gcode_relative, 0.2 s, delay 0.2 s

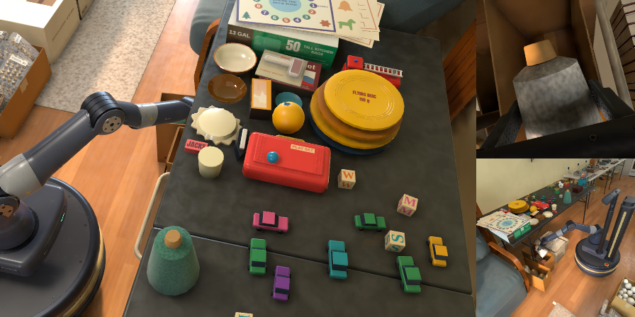R 583 493 334, 44 5 -90, 6 -100 -3, 86. Camera 700 -538 1683, -2 60 -80, 98 18 11

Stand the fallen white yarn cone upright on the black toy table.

G91 G1 X-6.2 Y0.0 Z11.0 A0.0 B0.0 C0.0 S76.7
